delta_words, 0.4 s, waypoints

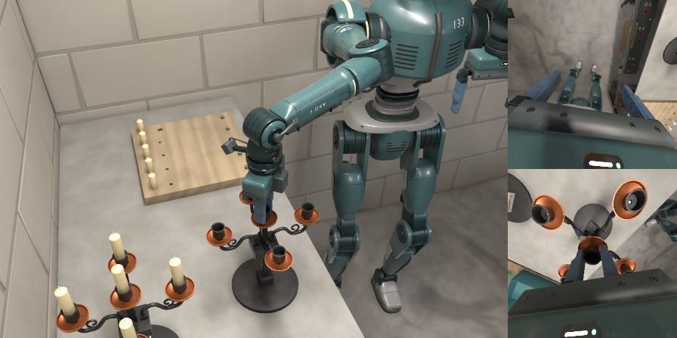R 9 678 693, -1 100 -1, 39 1 92, 28. L 477 523 850, 0 100 0, -99 0 -10, 110. Base. Camera 1780, -1 63 78, 100 2 0

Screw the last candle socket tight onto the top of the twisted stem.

R right 0 tipnear 1 cw 52 close 28 L right 0 B500500500
